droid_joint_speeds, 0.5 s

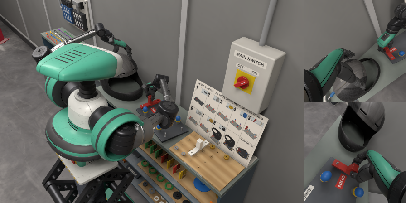R joints 81 -6 -84 50 89 -52 -29, 539 200 82, 1 0 -100, 20 98 1, 21, tips 16 29 124, 24 65 125, 7 65 124, -10 42 56, -22 41 51. L joints 93 91 -65 115 89 -73 15, 465 379 310, -1 1 -100, -99 16 1, 96, tips 15 12 123, 21 -106 124, 4 -106 125, -13 -107 122, -28 -104 102. Torso joints 233. Base. Camera -300 -809 1095, 50 60 -62, 76 -65 0

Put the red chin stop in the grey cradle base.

[-0.05, -0.03, 0.00, -0.06, -0.01, 0.03, -0.05, 0.94, 0.000, 0.000, 0.000, 0.000, 0.000, 0.000, 0.000, 0.000, 0.000, 0.000, 0.000, 0.000, 0.000, 0.000, 0.000, 0.00, 0.00, 0.00, 0.00, 0.00, 0.00, 0.00, 0.00, 0.000, 0.000, 0.000, 0.000, 0.000, 0.000, 0.000, 0.000, 0.000, 0.000, 0.000, 0.000, 0.000, 0.000, 0.000, 0.000, 0.000, 0.000, 0.000]
